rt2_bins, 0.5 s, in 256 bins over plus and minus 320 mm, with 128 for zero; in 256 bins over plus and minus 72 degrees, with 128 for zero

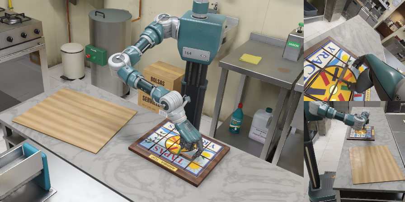R 535 124 49, 0 0 -100, 29 96 0, 49, tips 15 15 124, 23 79 125, 6 79 125, -10 43 56, -22 42 51. Base. Camera 1572 273 897, -82 -26 -52, -34 94 6

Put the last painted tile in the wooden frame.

0 127 128 125 127 128 127 164 128 128 128 128 128 128 128 128 128 128 128 128 128 128 128 128 128 128
